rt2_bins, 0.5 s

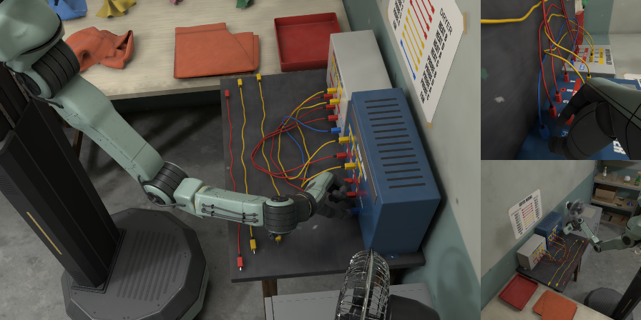R 786 -51 78, 78 9 -62, -12 99 0, 9, tips 20 37 148, 21 77 150, 8 51 82, -13 50 74. Base. Camera 713 -761 1222, -16 58 -80, 98 17 -7

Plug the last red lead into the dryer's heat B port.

0 77 100 130 127 129 60 238 128 128 128 128 128 128 128 129 131 128 127 131 128 128 128
